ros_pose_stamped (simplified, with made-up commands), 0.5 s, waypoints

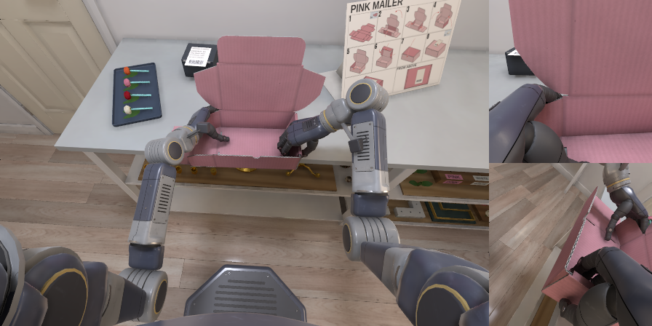R 472 -124 25, -1 1 -100, -1 100 1, 16, tips 16 38 122, 21 68 124, 4 69 124, -12 69 121, -27 69 109. L 571 95 29, 36 -61 -70, -93 -24 -27, 70, tips 15 -4 125, 21 -90 126, 4 -89 125, -12 -90 122, -27 -92 108. Base. Camera 101 4 564, 53 3 -85, 5 -100 0
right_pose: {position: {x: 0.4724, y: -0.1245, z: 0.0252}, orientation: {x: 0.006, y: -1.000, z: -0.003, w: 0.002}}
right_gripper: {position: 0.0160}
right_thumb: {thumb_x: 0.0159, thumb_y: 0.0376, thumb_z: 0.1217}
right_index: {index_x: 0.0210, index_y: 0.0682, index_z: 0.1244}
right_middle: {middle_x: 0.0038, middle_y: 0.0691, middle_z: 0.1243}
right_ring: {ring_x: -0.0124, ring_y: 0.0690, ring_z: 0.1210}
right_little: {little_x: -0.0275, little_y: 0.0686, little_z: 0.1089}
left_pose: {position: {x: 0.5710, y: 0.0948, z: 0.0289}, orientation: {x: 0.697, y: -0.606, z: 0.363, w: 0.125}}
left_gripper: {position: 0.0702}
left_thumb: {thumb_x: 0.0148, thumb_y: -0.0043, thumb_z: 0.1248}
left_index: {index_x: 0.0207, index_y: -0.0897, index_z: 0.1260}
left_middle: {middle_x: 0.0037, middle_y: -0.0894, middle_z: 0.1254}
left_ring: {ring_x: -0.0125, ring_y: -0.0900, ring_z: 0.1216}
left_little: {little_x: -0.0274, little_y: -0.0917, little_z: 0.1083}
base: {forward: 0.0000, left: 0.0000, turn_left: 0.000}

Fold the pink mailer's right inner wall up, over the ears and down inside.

right_pose: {position: {x: 0.4736, y: -0.1281, z: 0.0257}, orientation: {x: 0.005, y: -0.992, z: -0.128, w: 0.000}}
right_gripper: {position: 0.0000}
right_thumb: {thumb_x: 0.0172, thumb_y: 0.0621, thumb_z: 0.1123}
right_index: {index_x: 0.0201, index_y: 0.0491, index_z: 0.1200}
right_middle: {middle_x: 0.0045, middle_y: 0.0586, middle_z: 0.1222}
right_ring: {ring_x: -0.0124, ring_y: 0.0644, ring_z: 0.1198}
right_little: {little_x: -0.0276, little_y: 0.0641, little_z: 0.1090}
left_pose: {position: {x: 0.5704, y: 0.0931, z: 0.0257}, orientation: {x: 0.696, y: -0.608, z: 0.362, w: 0.122}}
left_gripper: {position: 0.0720}
left_thumb: {thumb_x: 0.0115, thumb_y: -0.0018, thumb_z: 0.1244}
left_index: {index_x: 0.0217, index_y: -0.0877, index_z: 0.1250}
left_middle: {middle_x: 0.0037, middle_y: -0.0896, middle_z: 0.1254}
left_ring: {ring_x: -0.0124, ring_y: -0.0902, ring_z: 0.1216}
left_little: {little_x: -0.0274, little_y: -0.0917, little_z: 0.1086}
base: {forward: -0.0001, left: -0.0001, turn_left: 0.000}
